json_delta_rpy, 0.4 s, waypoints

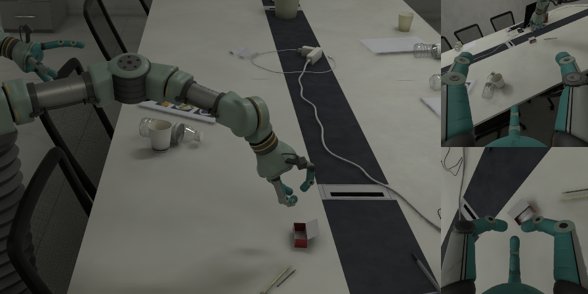R 582 -692 128, 39 -34 -86, -72 48 -51, 26, tips 0 -21 133, 18 10 132, -18 11 133. L 434 -10 281, 45 -85 -27, -81 -52 26, 142, tips 0 82 147, 71 -41 147, -71 -41 147. Camera -410 -1383 890, 64 60 -47, 69 -72 2

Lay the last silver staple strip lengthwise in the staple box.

{"right": {"position": {"x": -5.2, "y": 2.8, "z": 5.2}, "rotation": {"roll": -0.8, "pitch": -0.7, "yaw": 0.2}, "thumb": {"thumb_x": 0.0, "thumb_y": 0.1, "thumb_z": 0.0}, "index": {"index_x": -0.3, "index_y": 0.0, "index_z": 0.0}, "middle": {"middle_x": -0.1, "middle_y": 0.0, "middle_z": -0.1}}, "left": {"position": {"x": 0.2, "y": -0.3, "z": 0.1}}}
